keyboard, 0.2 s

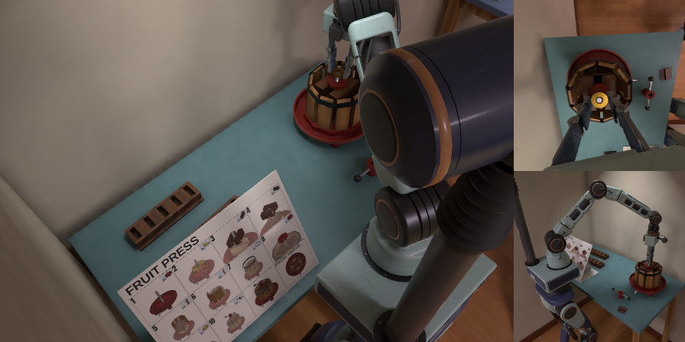R 166 919 974, -1 100 -1, 81 0 -59, 35. Base. Camera 1919, -5 82 57, 100 7 0

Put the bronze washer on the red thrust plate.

> f8 x10
